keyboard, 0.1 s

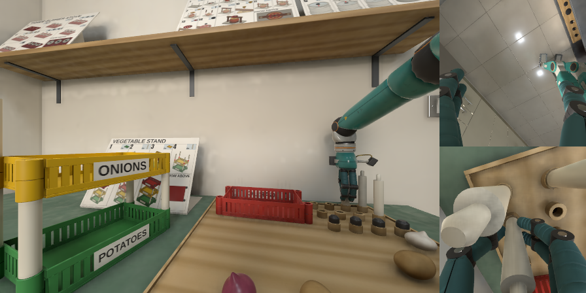R 431 165 571, 1 100 0, -40 0 -92, 15, tips 0 -18 146, 12 14 147, -12 15 147. L -458 -29 -369, 0 100 0, 71 0 71, 126, tips 0 75 145, 12 -74 147, -12 -74 147. Base. Head -45 0. Camera 1087, 0 0 100, 100 0 0

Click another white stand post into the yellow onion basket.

R> x15 thumb 0 10 -6 index 0 -7 -3 middle 0 -8 -4
